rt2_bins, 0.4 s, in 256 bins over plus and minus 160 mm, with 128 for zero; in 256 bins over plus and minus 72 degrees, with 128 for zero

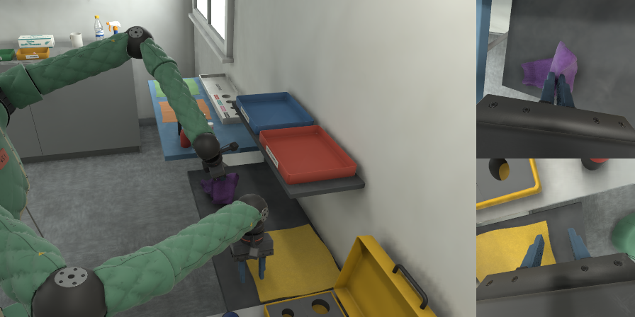R 814 -444 895, 0 -20 -98, -100 0 0, 44. L 838 14 921, 35 35 -87, 0 -93 -37, 6. Base. Camera 542 -1168 1767, 24 81 -53, 96 -27 4

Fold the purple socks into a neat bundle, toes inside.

0 128 128 128 128 128 128 153 128 83 90 134 128 128 243 128 128 128
